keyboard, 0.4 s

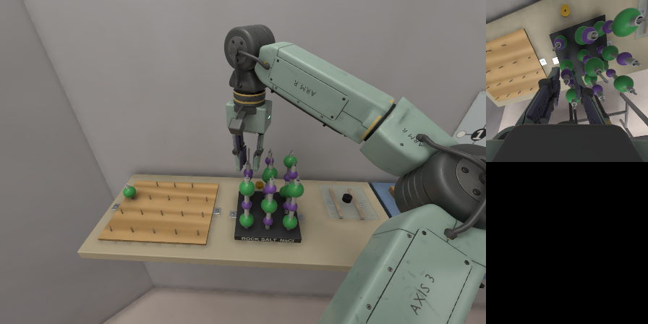R 14 311 439, 1 100 0, 94 0 -35, 25. Camera 501, 0 58 81, 100 0 0

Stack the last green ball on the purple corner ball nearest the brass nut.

> r6 x1
